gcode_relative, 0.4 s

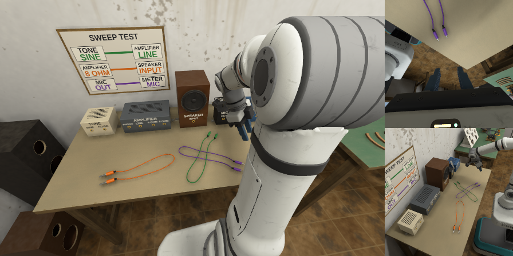R 373 -172 1020, -32 -37 -87, 69 -72 6, 38. Base. Camera 4 131 1450, 71 -17 -68, -23 -97 0

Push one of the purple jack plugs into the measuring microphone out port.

G91 G1 X8.3 Y11.7 Z-4.0 A-2.4 B5.7 C9.9 S31.3
